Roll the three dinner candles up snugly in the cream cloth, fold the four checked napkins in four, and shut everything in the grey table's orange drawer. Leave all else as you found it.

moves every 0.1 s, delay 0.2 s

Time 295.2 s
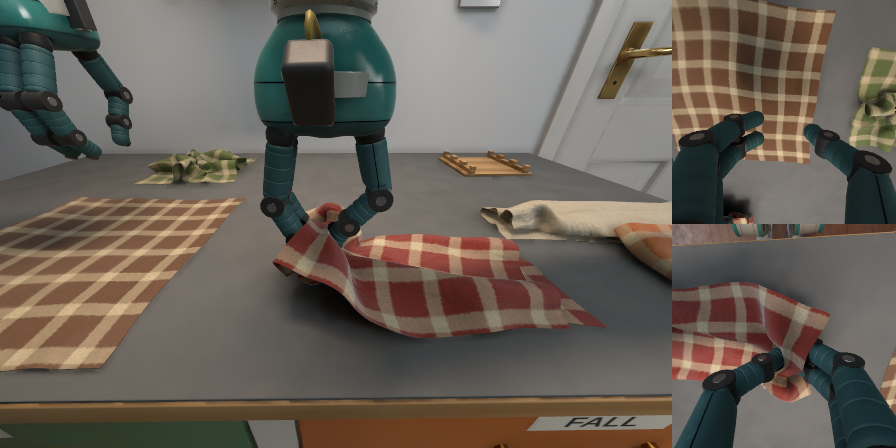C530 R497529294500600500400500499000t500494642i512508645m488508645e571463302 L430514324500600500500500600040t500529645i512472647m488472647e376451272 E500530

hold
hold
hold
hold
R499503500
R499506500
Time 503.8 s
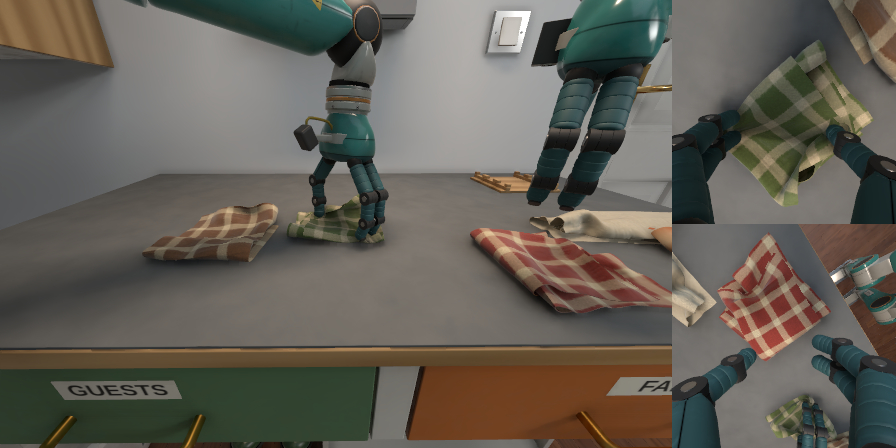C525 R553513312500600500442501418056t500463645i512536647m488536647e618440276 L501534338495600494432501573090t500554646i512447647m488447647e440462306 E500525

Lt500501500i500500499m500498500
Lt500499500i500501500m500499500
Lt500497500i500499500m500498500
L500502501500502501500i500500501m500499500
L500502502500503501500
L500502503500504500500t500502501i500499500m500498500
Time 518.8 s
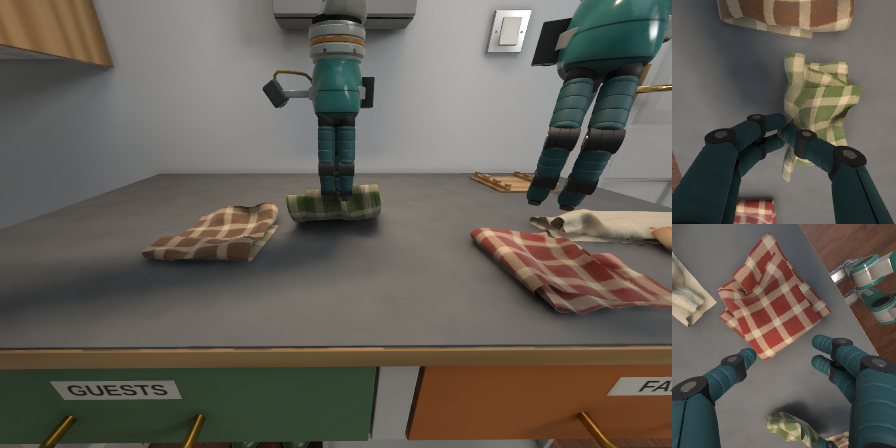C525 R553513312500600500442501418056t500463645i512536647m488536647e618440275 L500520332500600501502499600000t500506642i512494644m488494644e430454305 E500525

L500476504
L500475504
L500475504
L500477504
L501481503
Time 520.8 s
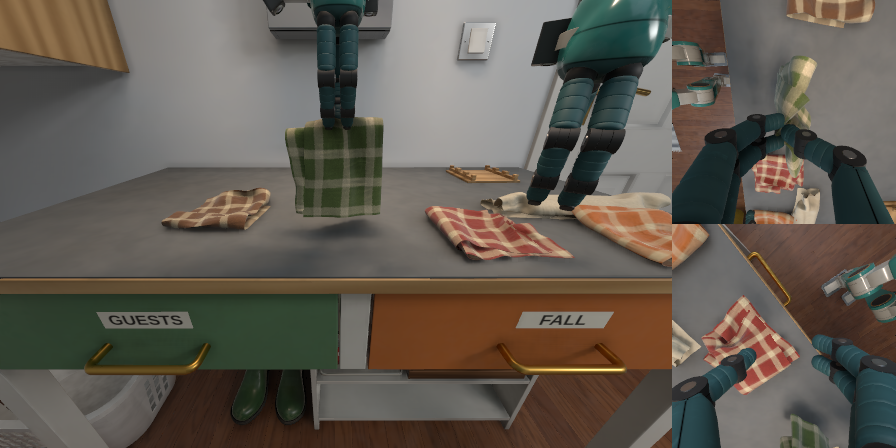C525 R556517307500600500441500419056t500463645i512536647m488536647e622443267 L503503331500600500503499600000t500506642i512494644m488494644e436447297 E500525

B468485501
B480491501
hold
hold
hold
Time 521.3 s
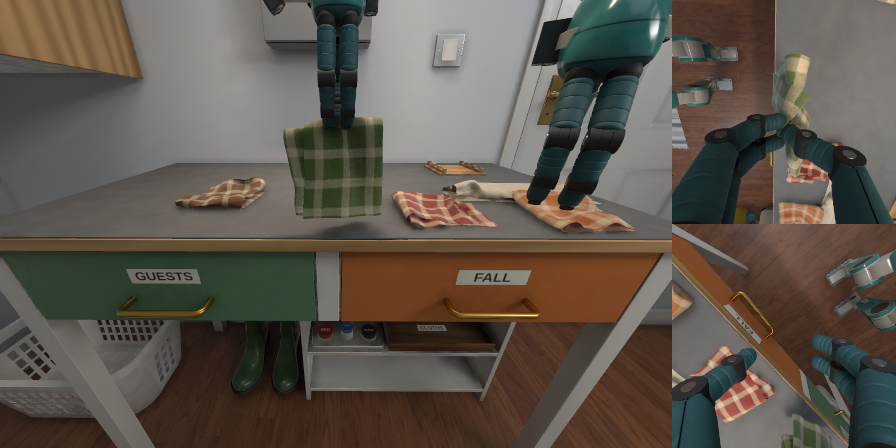C525 R554517310500600501442501419056t500463645i512536647m488536647e618444273 L501503333500600501502499600000t500506642i512494644m488494644e432448302 E500525

hold
hold
hold
hold
hold
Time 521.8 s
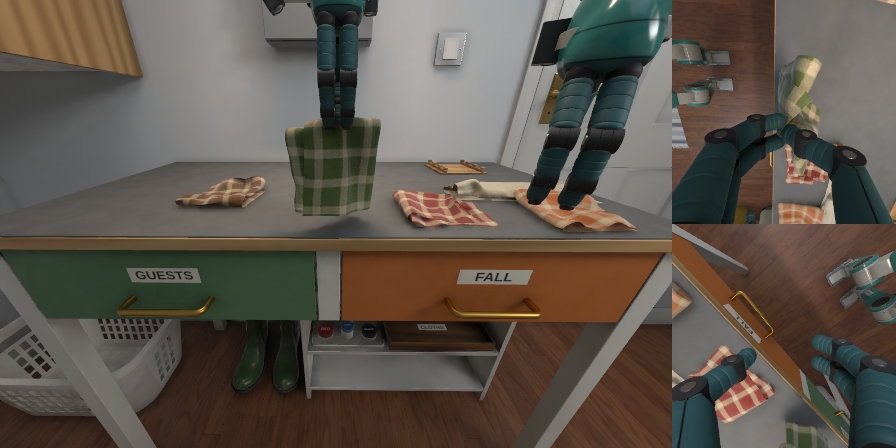C525 R554517310500600500442501419056t500463645i512536647m488536647e618444273 L501503333500600501502499600000t500506642i512494644m488494644e432448302 E500525

hold
hold
hold
hold
hold
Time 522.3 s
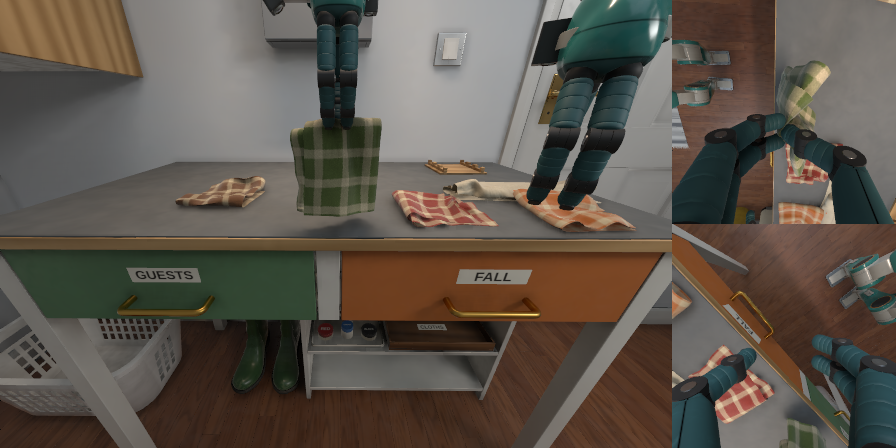C525 R553517310500600500442501419056t500463645i512536647m488536647e618444273 L501503333500600501502499600000t500506642i512494644m488494644e432448302 E500525

hold
hold
hold
hold
hold
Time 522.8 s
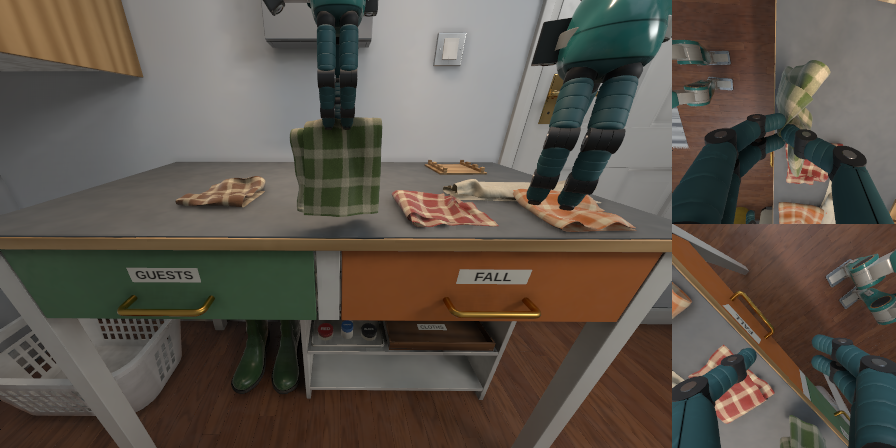C525 R553517310500600500442501419056t500463645i512536647m488536647e618444273 L501503333500600501502499600000t500506642i512494644m488494644e432448302 E500525

hold
hold
hold
hold
hold
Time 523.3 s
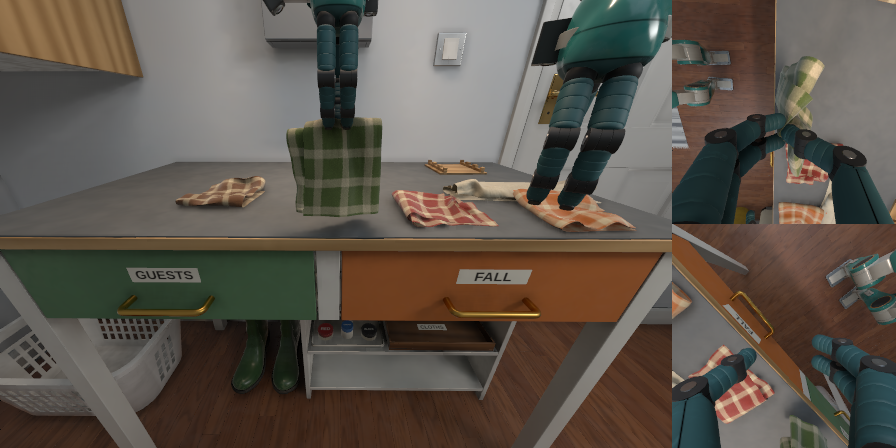C525 R553517310500600500442501419056t500463645i512536647m488536647e618444273 L501503333500600501502499600000t500506642i512494644m488494644e432448302 E500525

hold
hold
hold
R502510499502497500500t500505500i500495500m500495500
R503520499503494500500
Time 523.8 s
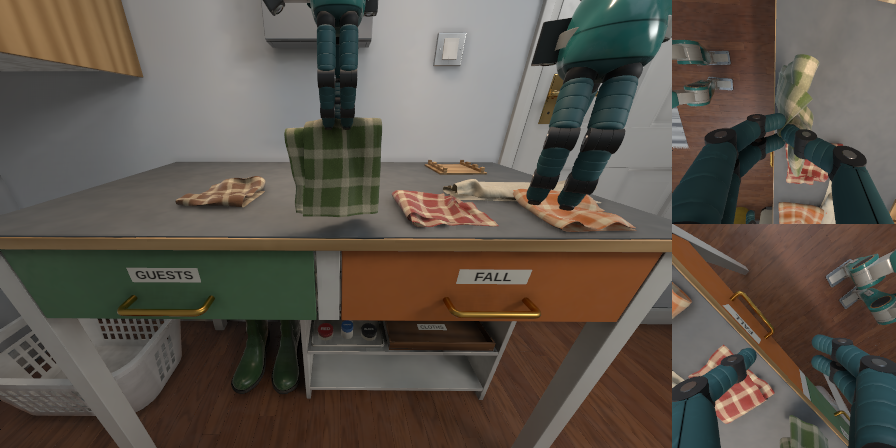C525 R553517310500600500442501419056t500463645i512536647m488536647e618444273 L501503333500600501502499600000t500506642i512494644m488494644e432448302 E500525

R505528499504493499500t500505500i500495500m500495500
R505531499505492499500
R505534498506491499500t500508499i500493499m500493499
R506534498506490499500t500503500i500497500m500498500
R506533498507490499500t500499500i500501500
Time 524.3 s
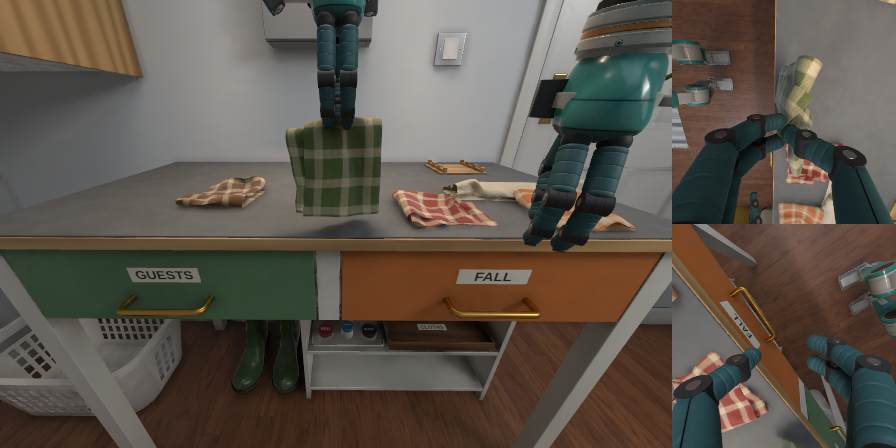C525 R555530310501600507452507412045t500468645i512531647m488531647e619448273 L500503334500600501502499600000t500506642i512494644m488494644e432448302 E500525

R506529499508491499500t500501500i500498500m500498500e505510497
R506526499508492499500t500503500
R505522500509493499500t500502500
R505521500511493498500t500504499i500497499m500496499
R505520500512493498500t500499500i500499500m500499500
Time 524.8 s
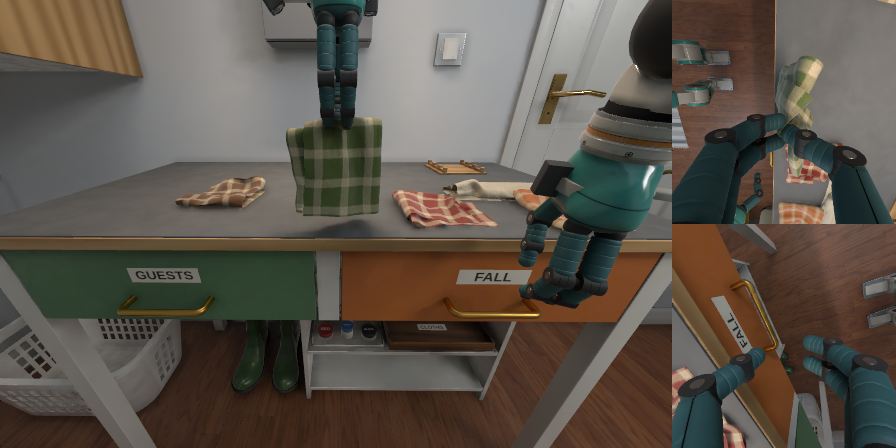C525 R559546309500598521468520407037t500473645i512527646m488527646e622455272 L500503333500600501502499600000t500506642i512494644m488494644e432448302 E500525

R505520501514494497500t500499500
R505518502515494497500i500501501
R505517502515494497500
R505516503515494497500
R504515503514495497500
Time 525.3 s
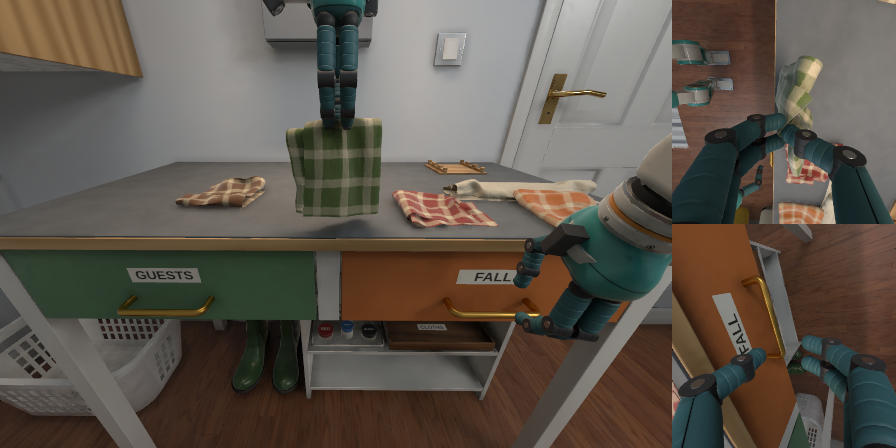C525 R561556310500590544480543412036t500473645i512526647m488525646e624464270 L501503333500600501502499600000t500506642i512494644m488494644e432448302 E500525

R504514503514496497500
R504513503514497497500
R504512503514497497500
R503512504515497497500
R503512505516498497500e496524499
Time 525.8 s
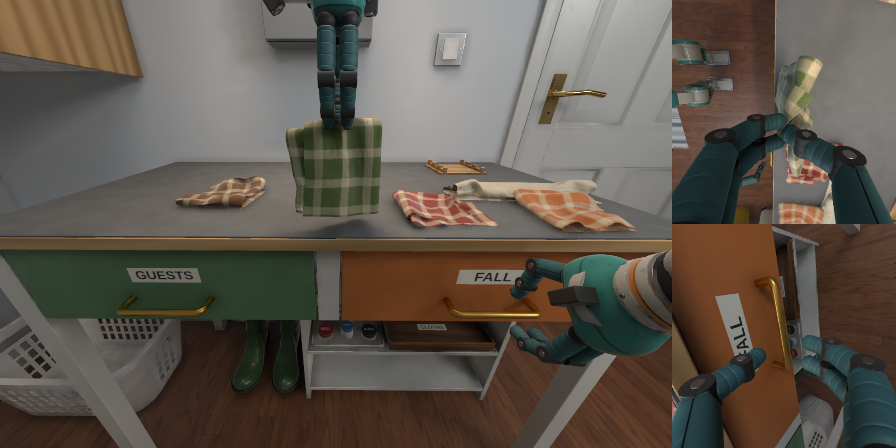C525 R563564312500575566490565425036t500473645i512526647m488525646e625476268 L501503333500600501502499600000t500506642i512494644m488494644e432448302 E500525

R503511505515498497500
R503510505515498497500
R503510504513498497500
R502508504512498498500
R502506504510498498500
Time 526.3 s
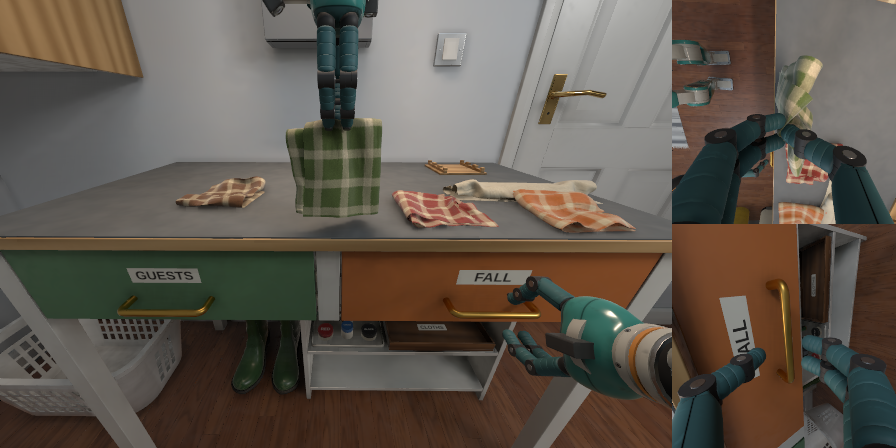C525 R565570315501554584497584446036t500473645i512526647m488525646e623489267 L501503333500600501502499600000t500506642i512494644m488494644e432448302 E500525

R501505502508499498500
R501503501
R500501501501500500500
R500500501
R500500500
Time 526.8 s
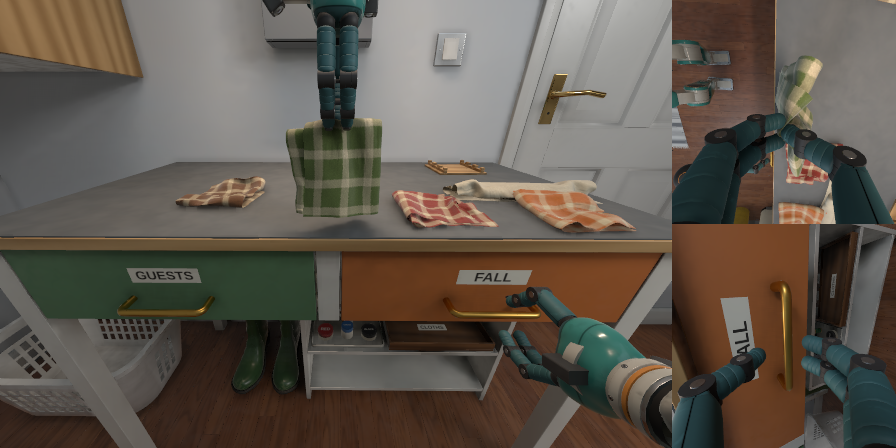C525 R565572316500542591500591458036t500473645i512526647m488525646e621496265 L500503333500600501502499600000t500506642i512494644m488494644e432448302 E500525

R500501501t500502500i500498499m500498500
R500503505t500503500i500496499
R500506510t500502501i500498500
R500508513t500503499i500497499m500497499
R500508513t500502500i500498500m500497500
R500506510t500504499i500497500m500497500
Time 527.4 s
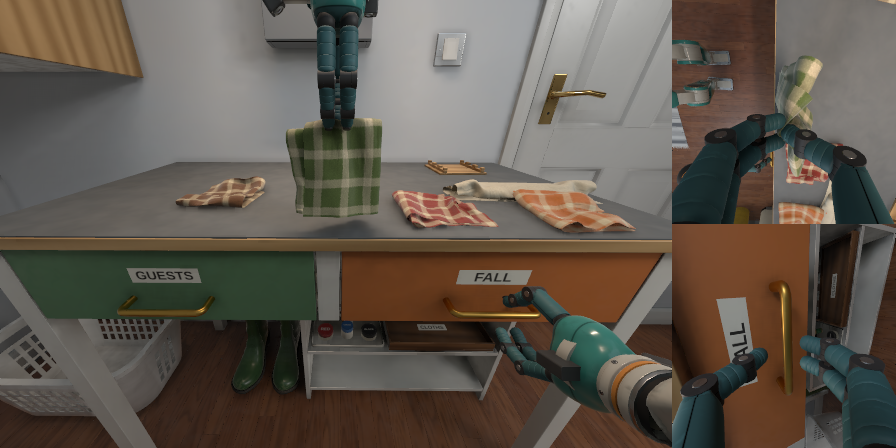C525 R565574319500542591500591458032t500475645i512524646m488524646e620497266 L501503333500600501502499600000t500506642i512494644m488494644e432448302 E500525

R500504508t500511497i500492498m500492498
R500503507t500501500i500499500m500499500
R500502505t500507498i500494498m500494498
Rt500496502i500503501m500503501
Rt500502500i500498500m500498500
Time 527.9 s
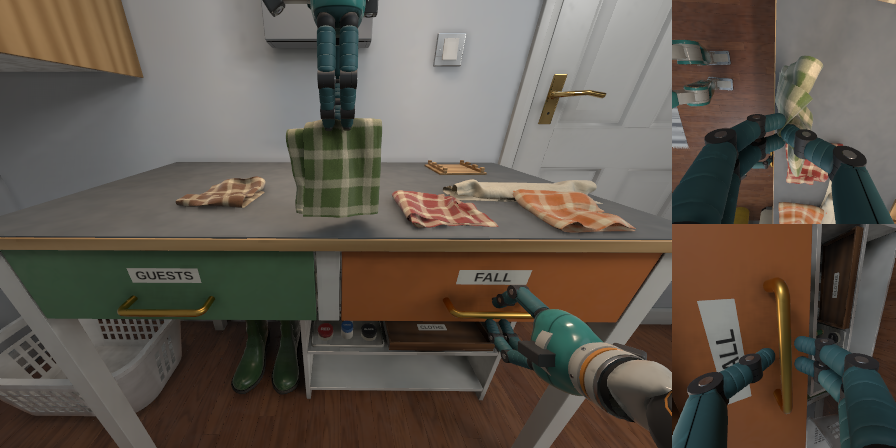C525 R565577324500542591500591458018t500483643i512518645m488518645e618498268 L501503333500600501502499600000t500506642i512494644m488494644e432448302 E500525

Rt500500502i500499502m500500502
Rt500502501m500498501
Rt500502501i500497501m500497501
Rt500504500i500495500m500495500
Rt500504500i500494500m500495500
Rt500504500i500495500m500495500
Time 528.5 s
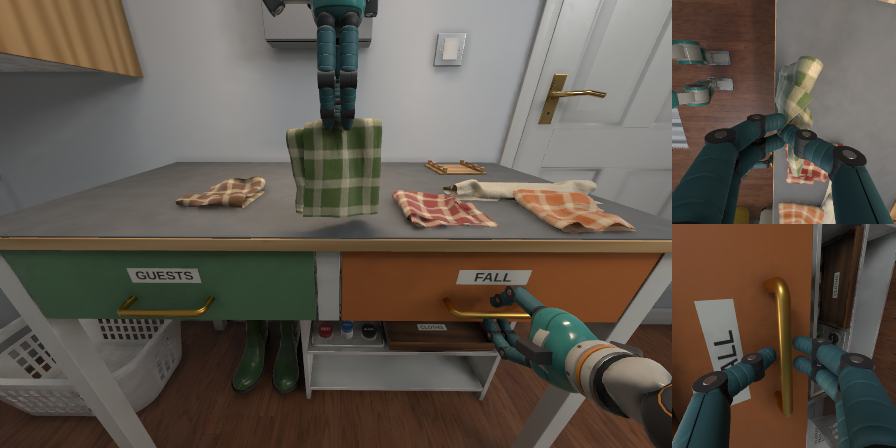C525 R565577325500542591500591458015t500484645i512516647m488516647e618498268 L501503333500600501502499600000t500506642i512494644m488494644e432448302 E500525

Rt500504500i500495500m500495500
Rt500504500i500494500m500495500
Rt500504500i500494500m500495500
Rt500499500i500498499m500499499
R500500500t500508496i500493496m500493497
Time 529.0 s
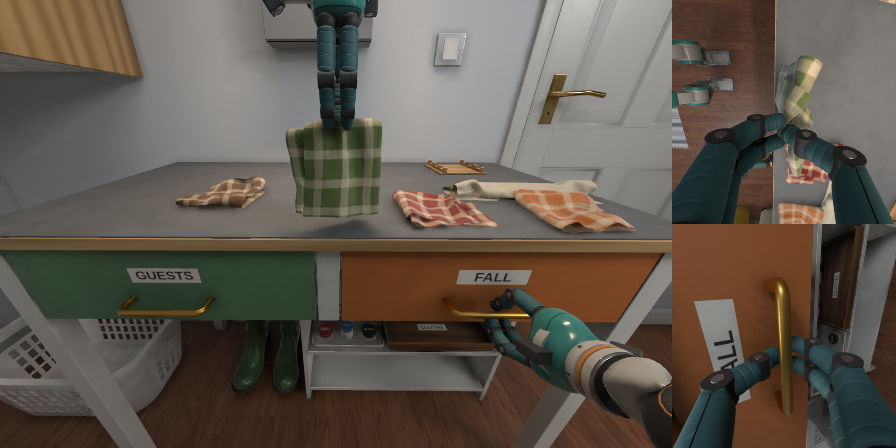C525 R565577325500542591500591458003t500490645i512509647m488509647e618498268 L501503333500600501502499600000t500506642i512494644m488494644e432448302 E500525

Rt500517490i500486492m500487493
Rt500523486i500481490m500482490
Rt500521488m500483491
Rt500518490
Rt500516491
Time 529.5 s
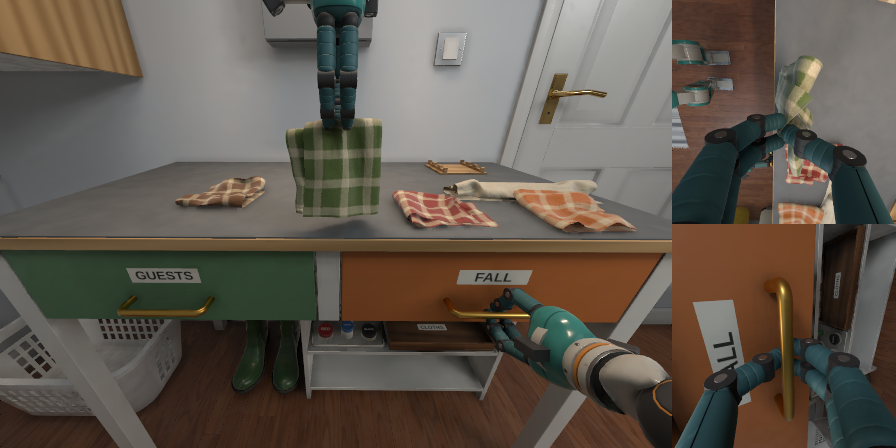C525 R566577326500542591500591458000t500496642i512505645m488505645e618498268 L500503334500600500502500600000t500506642i512494644m488494644e432448302 E500525

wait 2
R500500493
R499500491
R499500490
R499500488
R500500487
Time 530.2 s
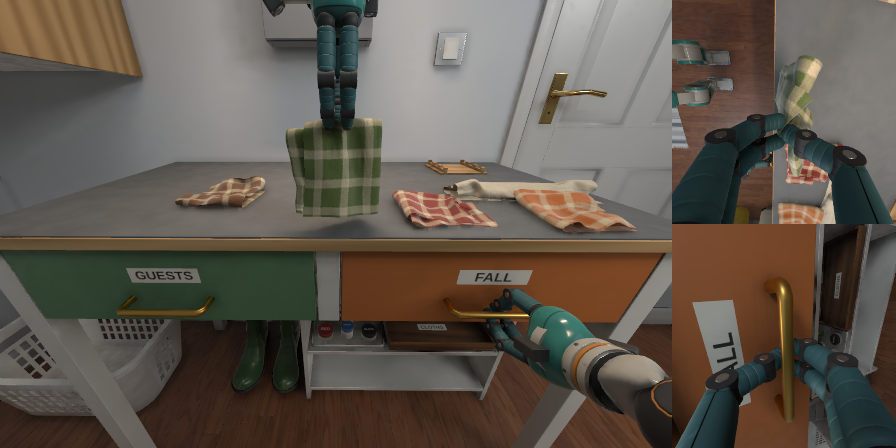C525 R566577326501542591500591458000t500496643i512504645m488504645e618498268 L501503333500600500502500600000t500506642i512494644m488494644e432448302 E500525

R500500487t500518489e501499500
hold
R499500490
hold
hold
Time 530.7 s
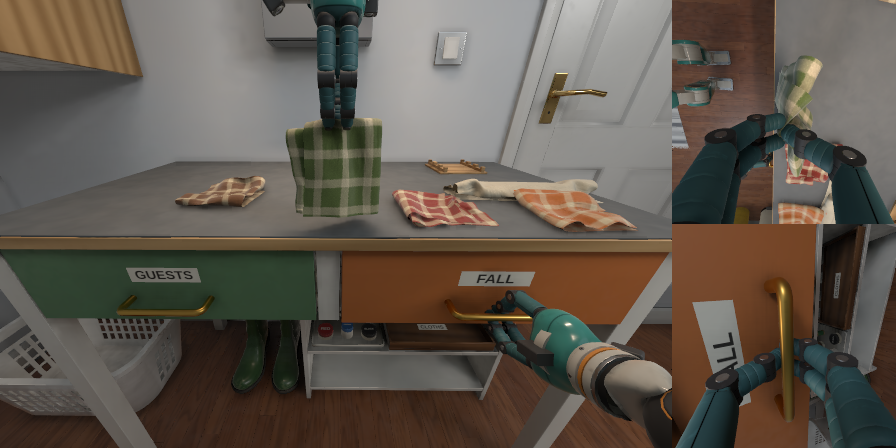C525 R566577324500541591500591459000t500496643i512504645m488504645e618498268 L501503334500600500502500600000t500506642i512494644m488494644e432448302 E500525

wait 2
R500500489
R500500488
R500500487
R500500487
R500500487
R500500487
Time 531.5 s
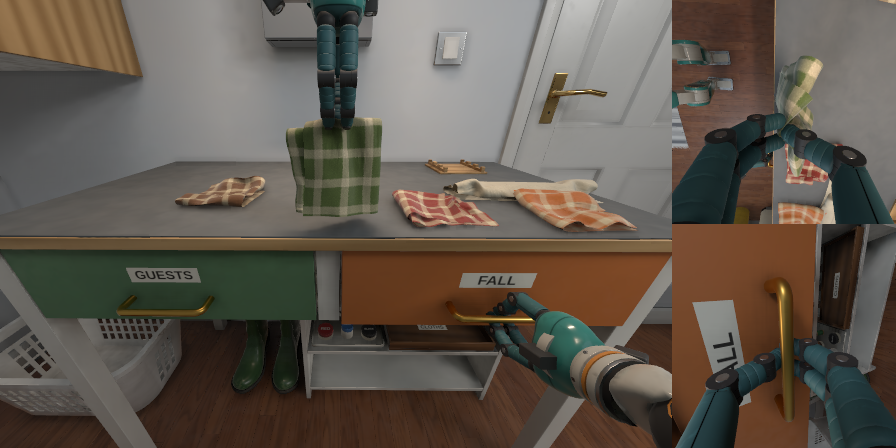C525 R566577323500541591500591459000t500496643i512504645m488504645e618498268 L501503333500600500502500600000t500506642i512494644m488494644e432448302 E500525

hold
hold
hold
R499500486
R499500481
R499500476
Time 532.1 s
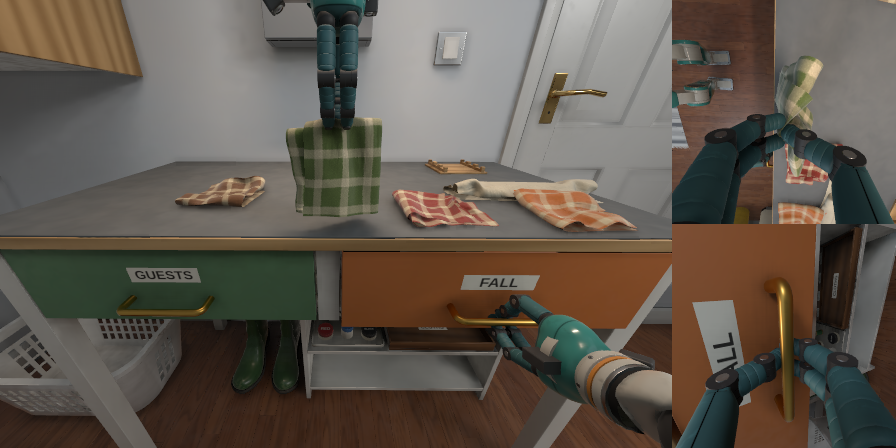C525 R566577322500541591500591459000t500496643i512504645m488504645e618499267 L500503333500600500502500600000t500506642i512494644m488494644e432448302 E500525

R500500474
R500500472
R500500471
R500500471
R499500469
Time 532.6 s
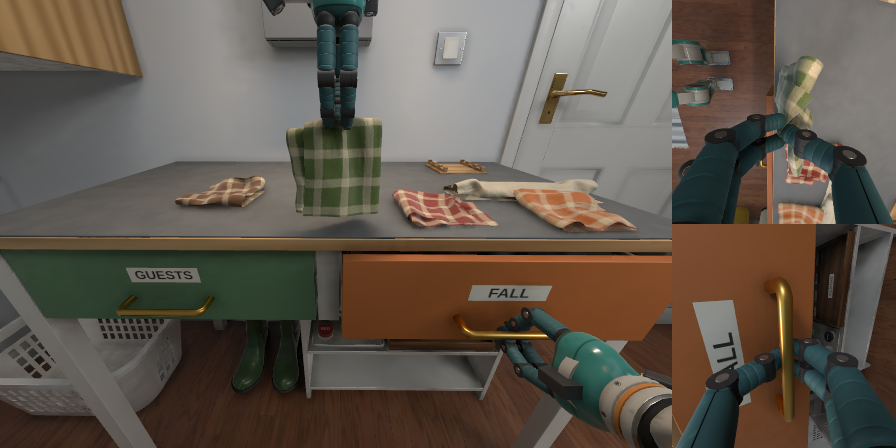C525 R565577315500541591500591459000t500496643i512504645m488504645e620500264 L500503333500600500502500600000t500506642i512494644m488494644e432448302 E500525

R499500468e503505492
R500500466e502506492
R500500465
R500500463
R500500463
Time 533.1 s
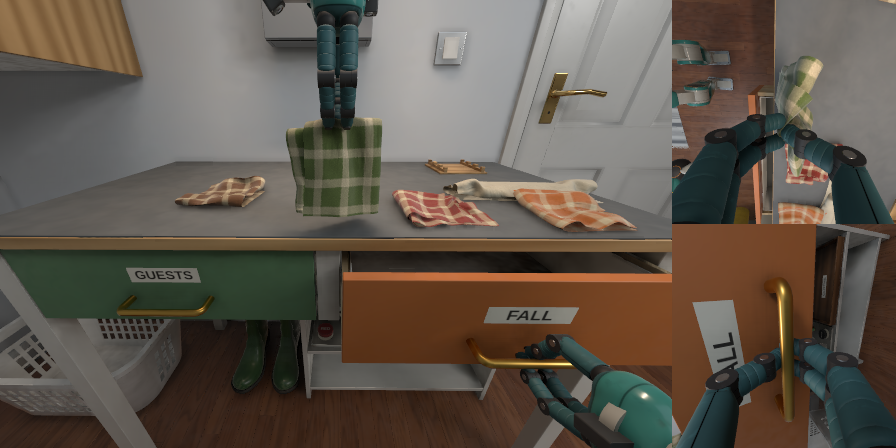C525 R565577303500541591500591459000t500496643i512504645m488504645e621502261 L500503333500600500502500600000t500506642i512494644m488494644e432448302 E500525

R500500464
R500500465
R500501466
R500501468e500508490
R500500471
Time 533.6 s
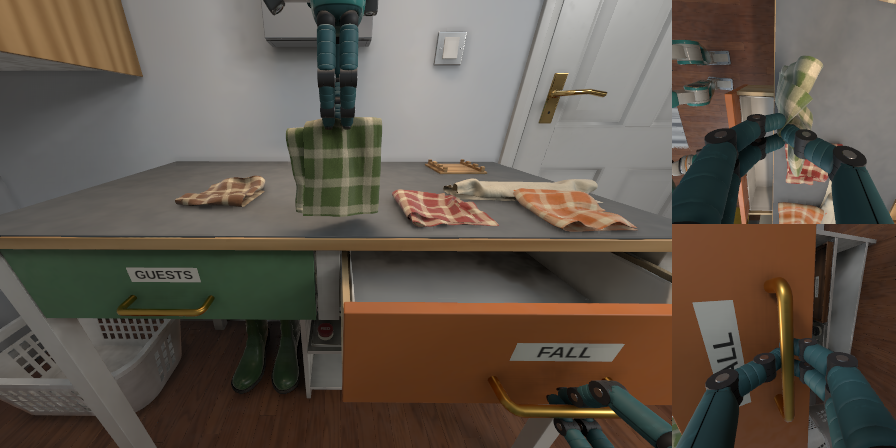C525 R565577291500541591500591459000t500496643i512504645m488504645e622506255 L501503334500600500502500600000t500506642i512494644m488494644e432448302 E500525

R500500475
R500500479
R500500484
hold
hold
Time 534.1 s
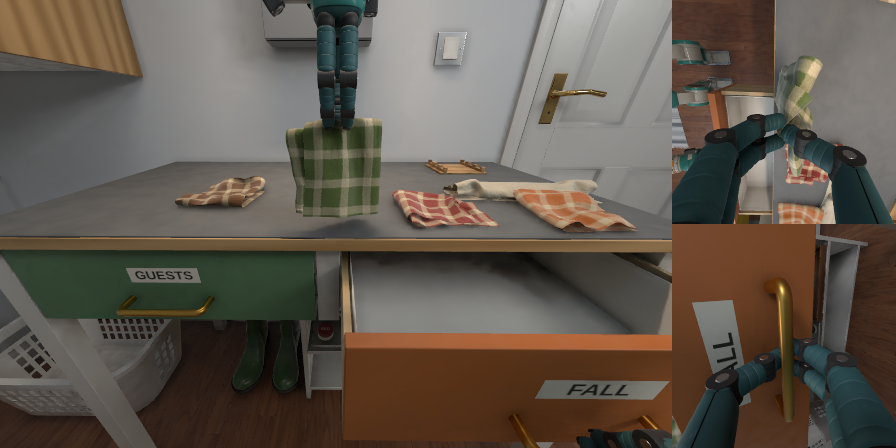C525 R565577281500541591499591459000t500496643i512504645m488504645e622510251 L500503333500600500502500600000t500506642i512494644m488494644e432448302 E500525

hold
R500501484e503504489
R500501477e505506481
R500500470e505507479
R500500468e505508477
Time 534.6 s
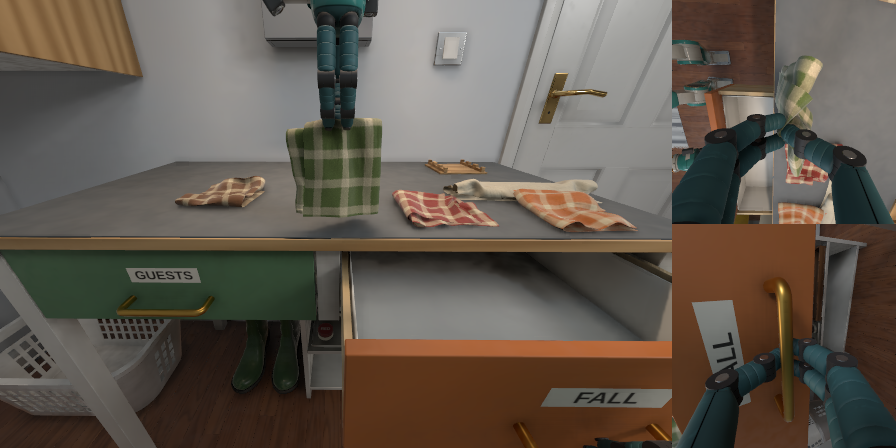C525 R565577278500541591499591459000t500496643i512503645m488503645e622510250 L501503334500600500502500600000t500506642i512494644m488494644e432448302 E500525

R500501466e505508473
R500501466e504507475
R500501468e503506476
R501501471499499499500e504505475
R501501474e503503480
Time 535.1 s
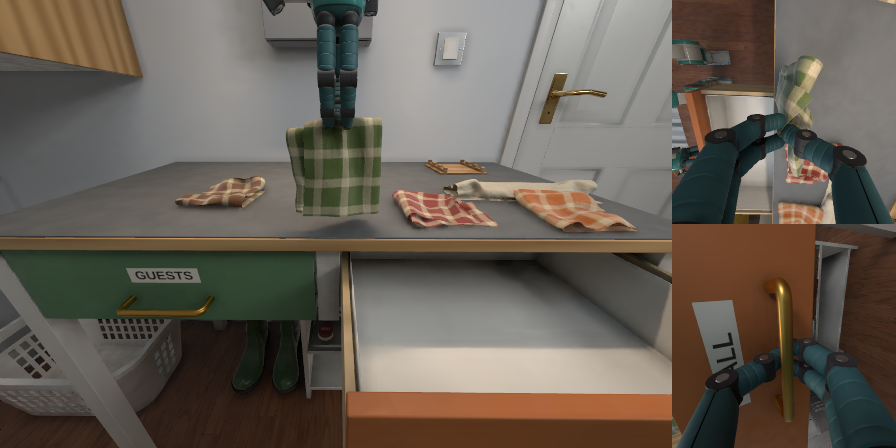C525 R565577266500541591499591459000t500496643i512503645m488503645e624514239 L500503333500600500502500600000t500506642i512494644m488494644e432448302 E500525

R501501477e501503485
R501501479e501503486
R501501480e502502485
R501501481e502501484
R501501484e502500486
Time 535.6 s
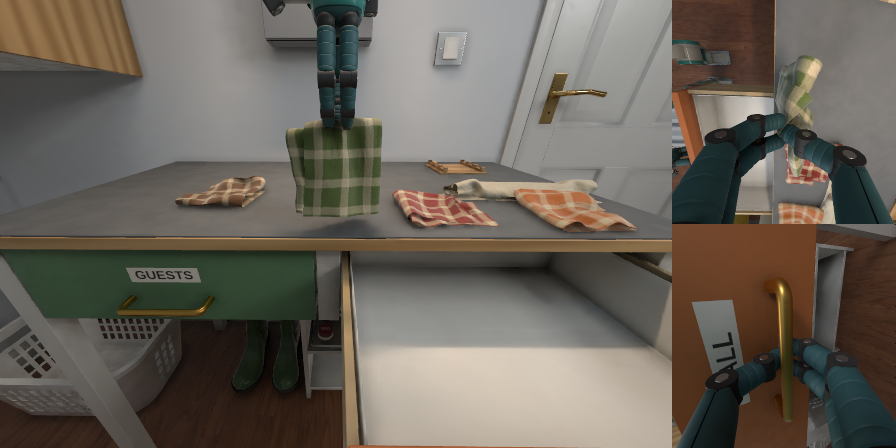C525 R565577258500541591500591459000t500496643i512503645m488503644e625515231 L500503333500600500502500600000t500506642i512494644m488494644e432448302 E500525

R501501487e502500490
hold
hold
hold
R501501486
R501501482
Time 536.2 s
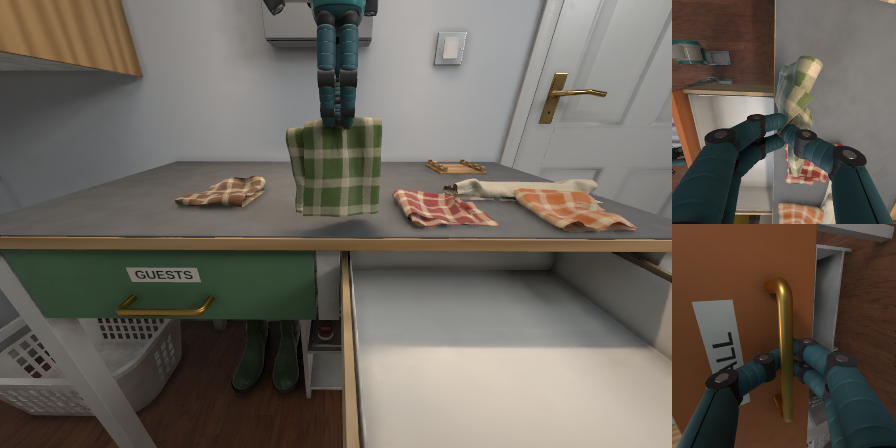C525 R565577256500541591500591459000t500496643i512503645m488503644e626515227 L501503333500600500502500600000t500506642i512494644m488494644e432448302 E500525

R501501482
hold
hold
hold
R501501486
